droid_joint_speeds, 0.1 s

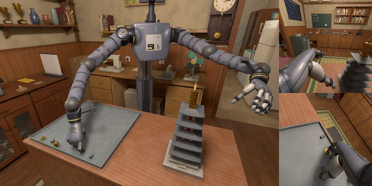R joints 36 53 -49 48 79 -44 -7, 533 -539 21, -23 10 -97, 96 -13 -25, 34, tips 15 13 111, 15 81 111, 7 43 74, -10 40 66, -21 39 59. L joints 71 12 -30 17 97 -55 -34, 786 145 294, 3 -70 -71, -93 24 -28, 96, tips 15 12 123, 21 -106 124, 4 -106 125, -13 -107 122, -28 -104 102. Torso joints 805. Base. Camera 1151 -387 580, -88 23 -42, 26 97 -1

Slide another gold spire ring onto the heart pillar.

[-0.06, 0.15, -0.23, 0.35, -0.03, 0.12, 0.35, 0.64, 0.000, 0.000, 0.000, 0.000, 0.000, 0.000, 0.000, 0.000, 0.000, 0.000, 0.000, 0.000, 0.000, 0.000, 0.000, 0.03, -0.02, 0.01, -0.07, 0.01, 0.00, -0.05, 0.00, 0.000, 0.000, 0.000, 0.000, 0.000, 0.000, 0.000, 0.000, 0.000, 0.000, 0.000, 0.000, 0.000, 0.000, 0.000, 0.002, 0.000, 0.000, 0.00]
